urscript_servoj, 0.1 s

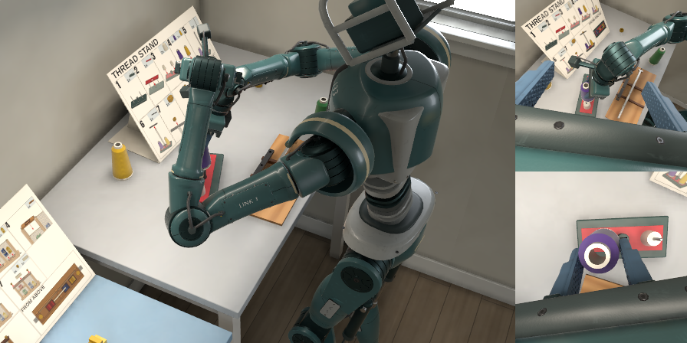R joints 68 -1 -71 88 -130 92 40, 461 126 190, 30 21 -93, 62 -78 2, 44. L joints 63 55 -6 127 -77 93 3, 370 191 486, 47 -67 -57, -86 -49 -14, 110. Torso joints 480. Base. Camera -412 1210 1404, 39 -61 -69, -84 -55 1
servoj([1.1816, -0.0258, -1.2422, 1.5300, -2.2640, 1.5987, 0.7055]) # right
rq_move(152) # right
servoj([1.0949, 0.9513, -0.1128, 2.2132, -1.3403, 1.6300, 0.0456]) # left
rq_move(0) # left
set_torso([0.480])
set_base([0.000, 0.000, 0.0000])

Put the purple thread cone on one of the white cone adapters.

servoj([1.1909, -0.0769, -1.2552, 1.4855, -2.2611, 1.5721, 0.6717]) # right
rq_move(175) # right
